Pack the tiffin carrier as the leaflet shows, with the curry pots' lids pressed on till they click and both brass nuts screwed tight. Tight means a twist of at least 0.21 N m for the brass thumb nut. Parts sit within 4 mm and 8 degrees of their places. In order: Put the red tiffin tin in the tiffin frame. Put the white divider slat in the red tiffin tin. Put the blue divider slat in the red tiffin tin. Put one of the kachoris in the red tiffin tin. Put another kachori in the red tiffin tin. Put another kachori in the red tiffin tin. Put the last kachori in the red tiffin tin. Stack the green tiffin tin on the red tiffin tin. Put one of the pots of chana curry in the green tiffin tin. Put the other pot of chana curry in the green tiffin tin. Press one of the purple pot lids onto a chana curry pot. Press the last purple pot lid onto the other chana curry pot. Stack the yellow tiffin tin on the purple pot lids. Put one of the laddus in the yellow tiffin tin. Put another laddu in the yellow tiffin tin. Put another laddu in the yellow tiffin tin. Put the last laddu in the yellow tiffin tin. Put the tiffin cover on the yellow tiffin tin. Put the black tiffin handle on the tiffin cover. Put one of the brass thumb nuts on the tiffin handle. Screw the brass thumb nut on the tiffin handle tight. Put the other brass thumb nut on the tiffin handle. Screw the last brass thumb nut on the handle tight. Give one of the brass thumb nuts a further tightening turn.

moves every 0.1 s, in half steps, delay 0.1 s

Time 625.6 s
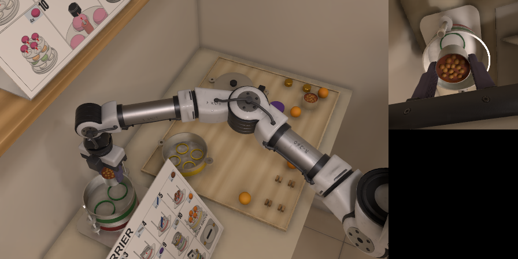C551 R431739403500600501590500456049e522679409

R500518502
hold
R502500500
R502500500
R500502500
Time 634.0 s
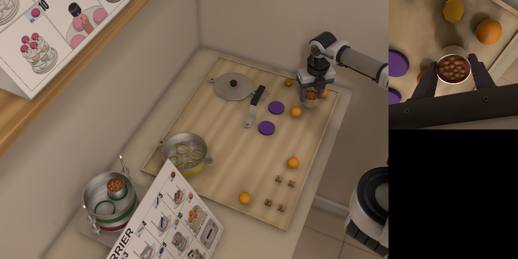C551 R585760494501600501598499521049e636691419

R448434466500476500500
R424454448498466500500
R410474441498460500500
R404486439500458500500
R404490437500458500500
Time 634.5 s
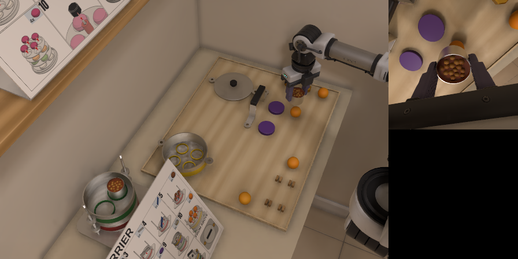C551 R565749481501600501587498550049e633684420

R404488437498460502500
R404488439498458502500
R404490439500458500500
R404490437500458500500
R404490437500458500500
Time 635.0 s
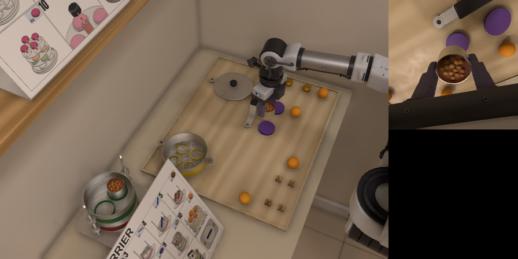C551 R539746464501600501561499579049e622682426

R406490439500458500500
R404490439500458500500e434502523
R404488439498458500500e428506523
R404488437498458500500
R404488437500458502500
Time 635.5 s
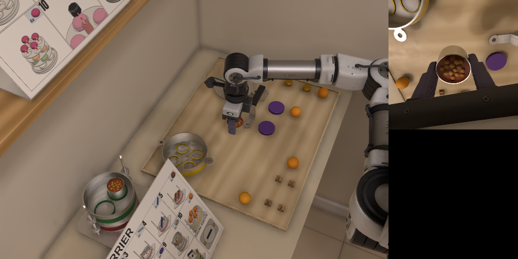C551 R513743447501600501525499597049e603682433

R404490437500458502500
R404490439500458500500
R404490439500460500500
R404488437500460502500
R406488437500458502500
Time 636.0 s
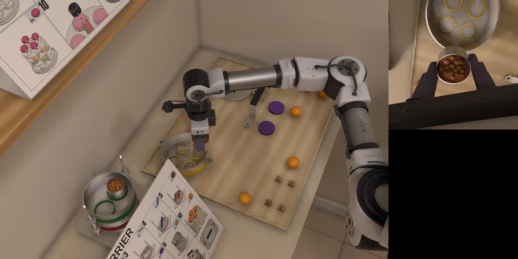C551 R487740430501600501486499599049e578681434

R406490439500458500500
R404490439500458500500
R404490437500458500500
R404488437500458502500
R404488439500458502500
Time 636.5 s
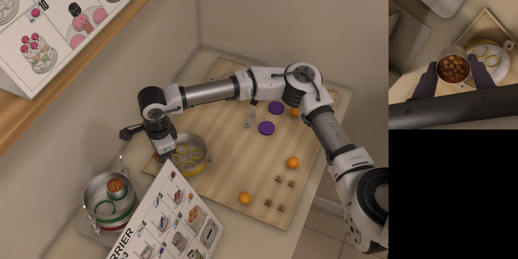C551 R461738413501600501449500586049e551681428

R404490439500458502500
R406490437502458502500
R406490437502458502500
R404488439500458500500
R408492441500460500500
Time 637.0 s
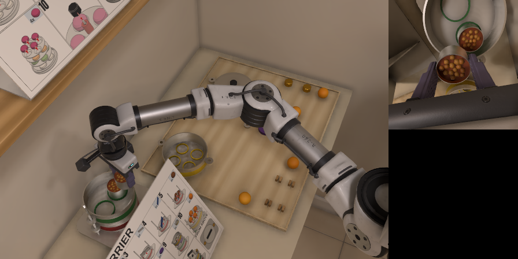C551 R435735396501600501419500559049e524682412

R429510453500470502500
R452528468502480502500
R475536488500490502500
R492532497500496500500
R500518502
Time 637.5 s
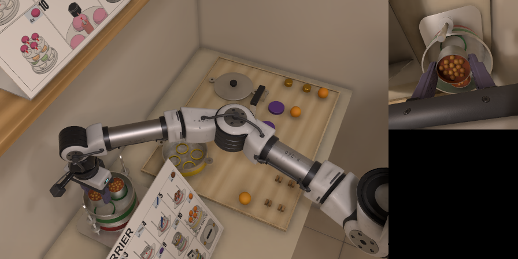C551 R424741389500600501410500544049e514686402

hold
hold
R500512500
R500526498500500502500
R500534498
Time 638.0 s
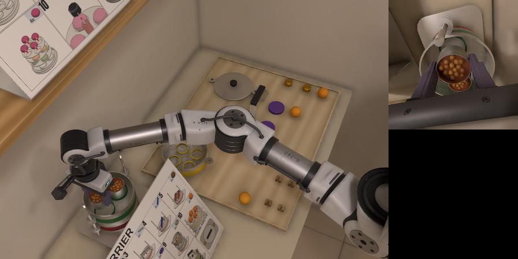C551 R424744388500600501410499544049e514688402

R500532500
R502530502
R502530500
R500524500
R500518500
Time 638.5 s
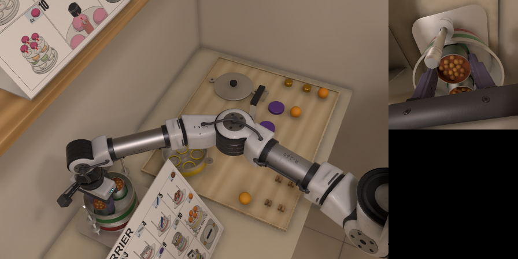C551 R424752389499600501410499544049e514692403

R500510500
hold
hold
R500500500500500500519
hold
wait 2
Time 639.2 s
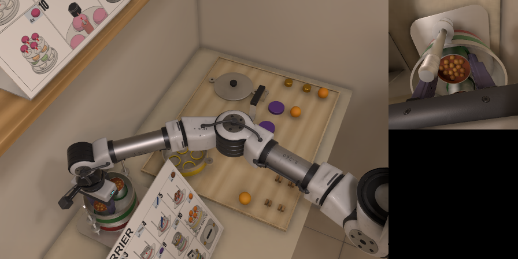C551 R424754389499600501410499544056e514693403

hold
hold
R500488500
R500468500
R504438502
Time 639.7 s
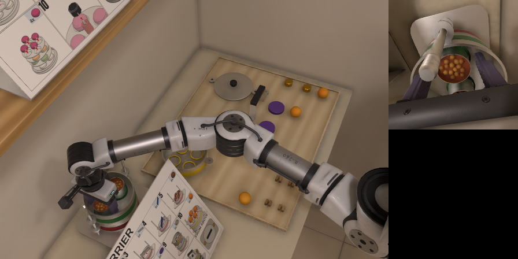C551 R424752389499600501410499544068e514691403

R508408505
R533408520
R569436545500502498500
R595470565500504498500
R607498572
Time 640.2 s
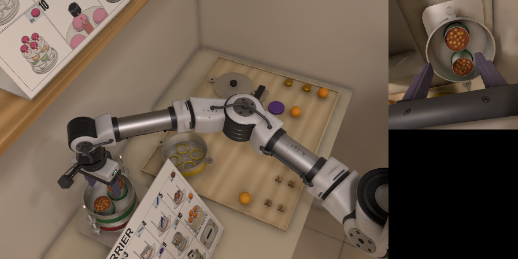C551 R434733395500600501411499545068e526681414

R611510572498504500500
R613514573e613510569
R613514575500504498500e612510557
R613514575500504498500
R613514575498504498500
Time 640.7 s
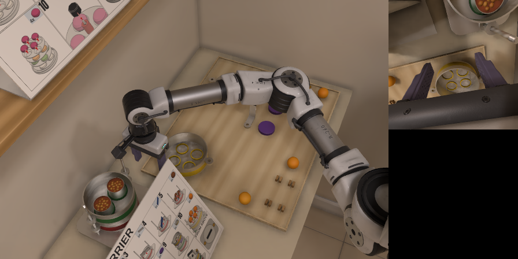C551 R464735415499600502412499548068e557682431

R613514573498504498500
R613514573
R611514572500504500500
R611514572
R611514574500504498500
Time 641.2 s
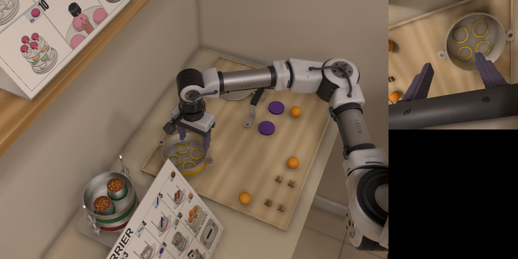C551 R494739434499600501414499551068e589684435

R611512574498504498500
R611512572498504498500
R611512572500504498500
R611514572
R609518572500504500500
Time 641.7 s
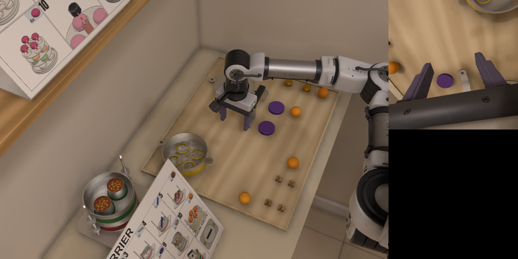C551 R524742454500600501416500554068e614687430

R607524570500504500500
R588542557
R555566536
R525570518500502498500e514542495
R508554507
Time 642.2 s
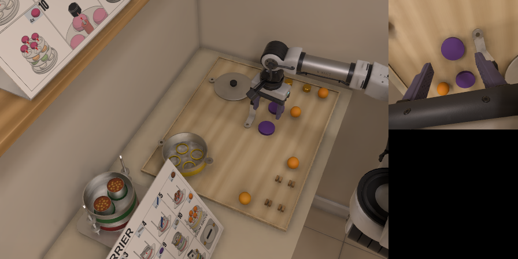C551 R546754468500600500417500555068e626695425

R502532502
R500512500
hold
hold
hold
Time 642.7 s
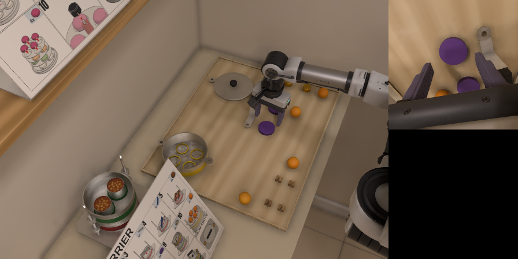C551 R547760469501600500417501556068e626697425

R498518500
R498538500
R498548500500498502500
R498544500
R500534500
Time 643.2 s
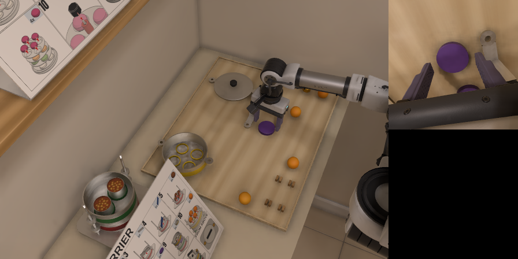C551 R546768469500600500417500555068e626701425

R500522500
hold
R500502500
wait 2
R500500500500500500460
R500500500500500500460
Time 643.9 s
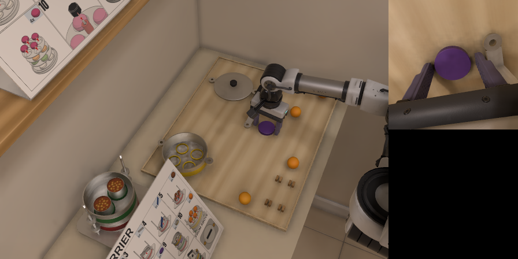C551 R546771469500600500417500555068e626703425

R500500500500500500460
R500500500500500500460
R500500500500500500490
R500500500500500500490
R500500500500500500490
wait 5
R500478500
R494456496
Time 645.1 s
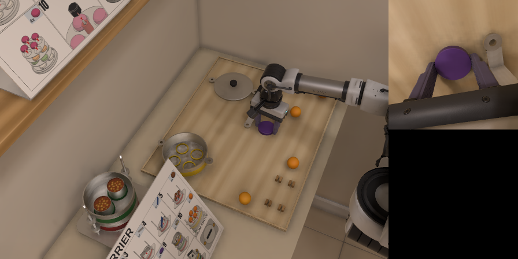C551 R546770469500600500417500555055e626702425

R470442478
R439442459
R412456443
R397470432
R389478428
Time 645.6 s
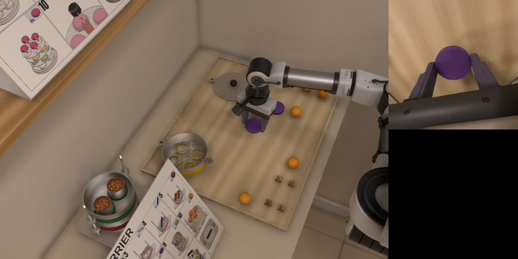C551 R529757457500600500417500555055e616695430

R389478428e414496526
R389478426
R389480426
R389478428
R389478428
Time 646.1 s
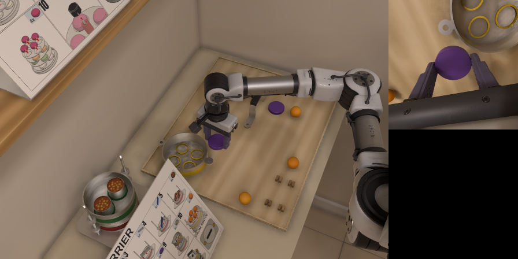C551 R498751437500600500417500555055e589692436

R391478428
R391480428
R389478428
R389478428
R389478428
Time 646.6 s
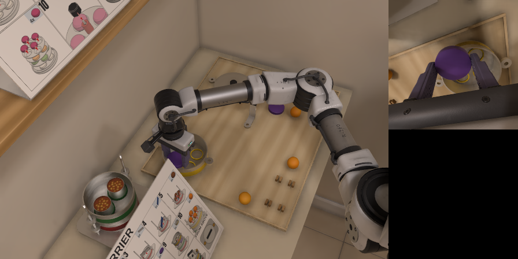C551 R468745418500600500417500555055e558689432

R389480428
R389478428
R391478428
R391478428502502502500
R393482432
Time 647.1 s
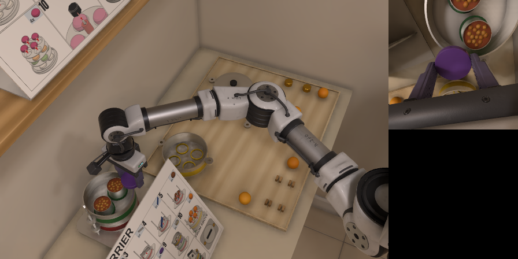C551 R438739398500600500417500556055e527686416

R412500443
R435520459
R465532481
R488532495
R500520502
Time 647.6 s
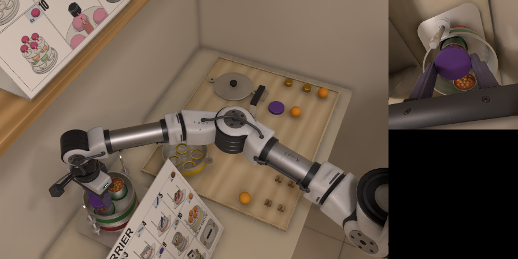C551 R424743388500600501417499556055e514689402

hold
hold
hold
R500512502
R500522502498498500500
R500524502
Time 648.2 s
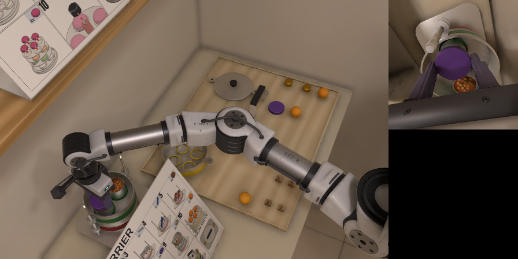C551 R424746389500600501417499556055e514690403

R500518502500500500500
R500514500
R500512500
R500512500
R500512500
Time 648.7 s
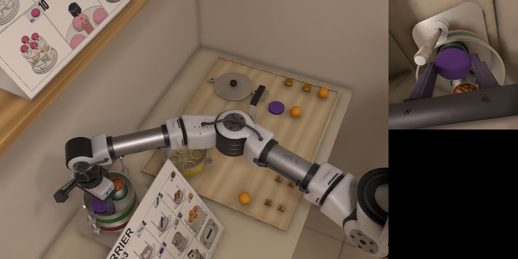C551 R424750389500600500417499555055e514692403

R500512500
hold
hold
R500506500
R500500500
R500498500
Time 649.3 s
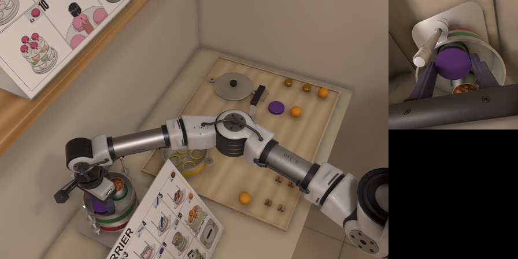C551 R424750389500600500417499555055e514692403

R500494500
hold
hold
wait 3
R500502500
R500506500
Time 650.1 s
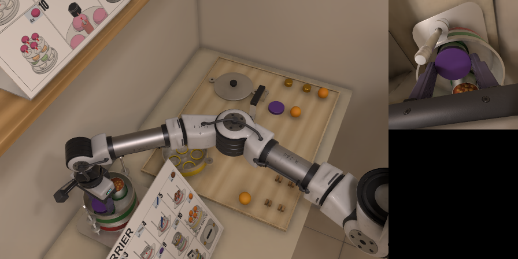C551 R424750389500600500417499556055e514692403

hold
R500502500
hold
hold
R500502500500500500514
R500502500500500500512
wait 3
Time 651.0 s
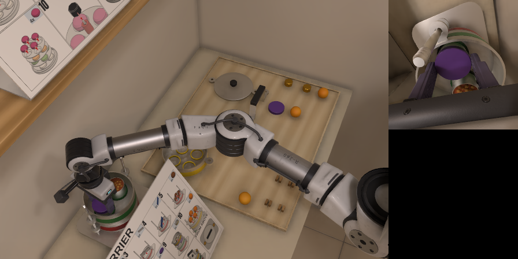C551 R424750389500600500417499555068e514692403

hold
R500488500
R500466500
R508440505500502500500
R521418514500508500500
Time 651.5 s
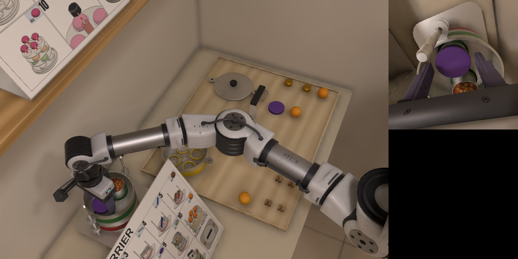C551 R424746389500600501417499556067e514689403

R552430530500522500500e545470545
R586468551500536500500
R609502566500544500500
R617512569500548498500
R617512567498548498500
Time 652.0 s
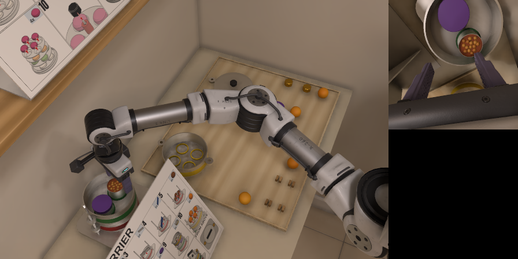C551 R444736401499600501436498577067e536684422

R617512567498548500500
R617512569498548498500
R617512571498548498500
R615514573500550498500
R613514577500550498500
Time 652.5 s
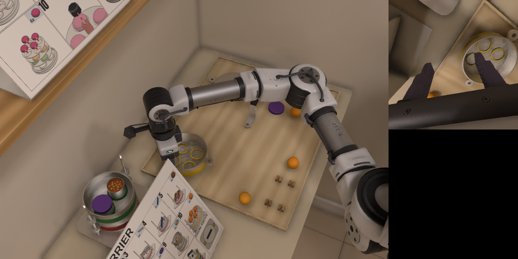C551 R475739419499600501476499597067e569684434

R610512578500548498500
R608512580500548500500e610510504
R606512582500548500500
R604512586498548500500
R602512588498548498500
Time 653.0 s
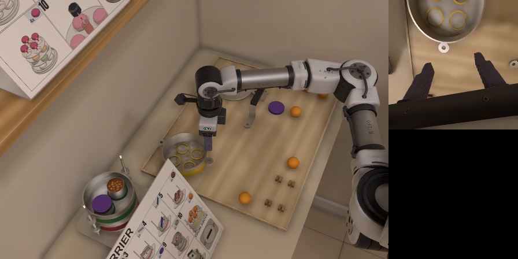C551 R505742441500600501521499598067e599686434

R600512590500548498500
R597510592500548498500
R595510593500546500500
R593512593500546500500
R593512595500548498500
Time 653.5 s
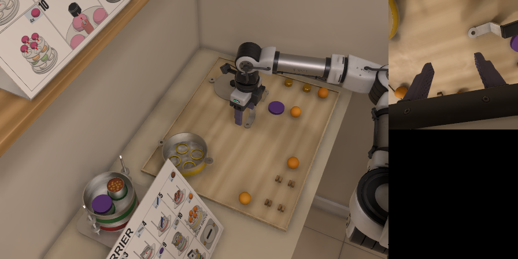C551 R531745466500600500562500579067e616687429

R595510595502548498500
R595510595502546500500
R580526580500540500500
R554550554500528500500e506536500
R526562530502514498500e502538502
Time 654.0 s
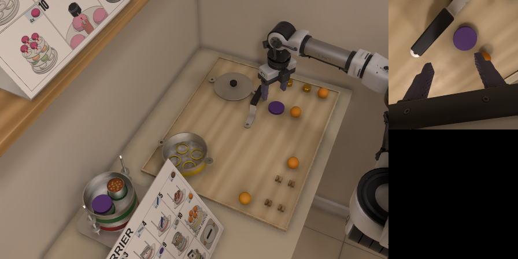C551 R555750489500600499588500547067e622691427

R509552513
R500530502
R500514498500500500500
hold
R500500500
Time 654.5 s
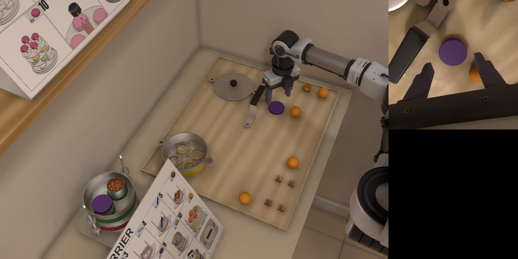C551 R557759491501600500590499544067e621695428

hold
R498510500500500500504
R498528500
R498542498
R500546498
R500540500
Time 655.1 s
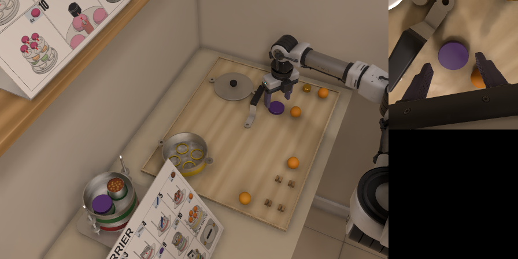C551 R557766491501600500590499544071e621699428

R500528500
R498516500
hold
R500500500502500502503
hold
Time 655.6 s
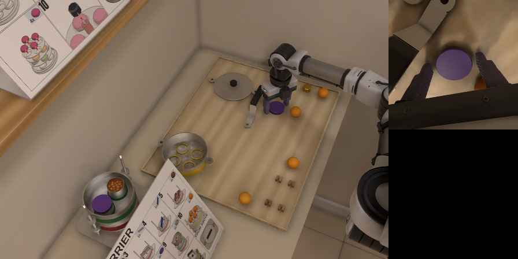C551 R557771491501600500590499544071e621701428

R502500500500500500500
R500500500500500500494
hold
hold
R500500500500500500460
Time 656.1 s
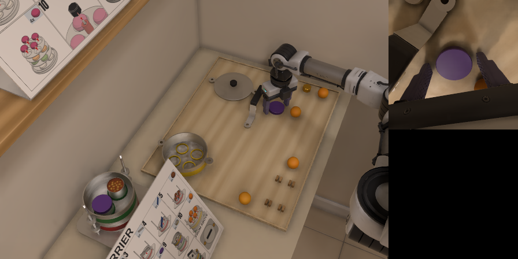C551 R557771491500600501590500544068e621701427

R500500500500500500460
R500500500500500500460
R500500500500500500490
R500500500500500500490
R500500500500500500490
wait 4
R500482500
R500460500
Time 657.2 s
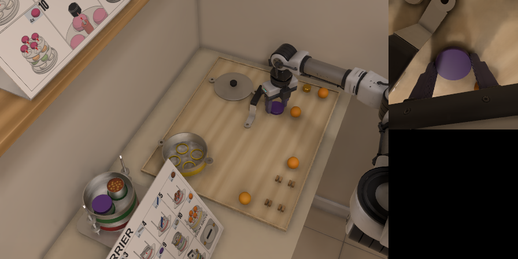C551 R557770491500600501590500544054e621700427

R494430494
R483410483498504500500
R463406461498508500500
R444418440498512500500
R428440422500514498500
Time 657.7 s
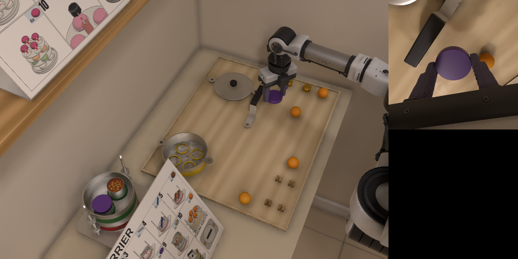C551 R549748483500600500592500539054e622689427

R418460414500516500500
R415472409498518500500
R415474409498518500500
R413474407500518500500
R415474407500518500500e449482512
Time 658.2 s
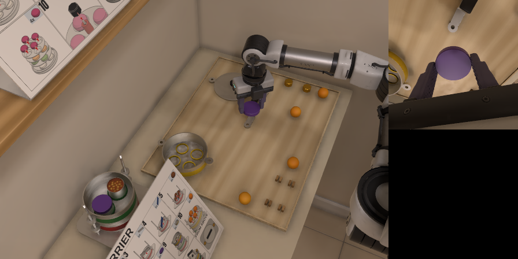C551 R527739459501600501597499523054e613681430

R415474407498518500500e441486514
R413474409498518502500
R410474411500518502500
R410476413500518500500
R408474415500518500500
